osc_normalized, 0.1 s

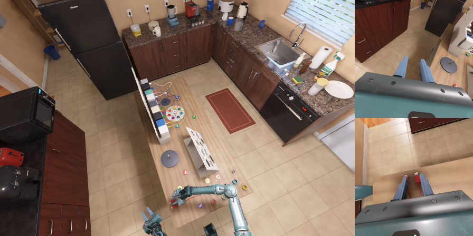R 505 18 85, 9 64 -76, 99 -15 0, 31. L 516 196 329, 85 21 -48, 24 -97 1, 31. Base. Camera 350 -58 1508, 49 -21 -84, -51 -86 -8

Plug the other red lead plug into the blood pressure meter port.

[0.002, 0.012, -0.044, 0.005, -0.001, 0.016, 0.44, 0.001, -0.011, -0.012, 0.003, 0.006, 0.023, 0.44, 0.000, 0.000, 0.000]
